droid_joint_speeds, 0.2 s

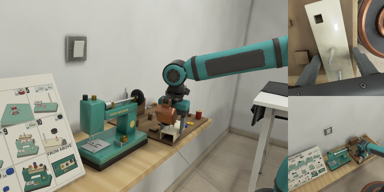R joints -17 -18 127 -6 72 -85, 440 94 43, 3 -10 -99, -97 -25 0, 66. Base. Camera -19 846 405, 61 -75 -27, -76 -65 7

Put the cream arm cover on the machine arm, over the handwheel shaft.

[-0.01, 0.01, -0.01, 0.00, 0.00, 0.01, 0.60, 0.000, 0.000, 0.00]
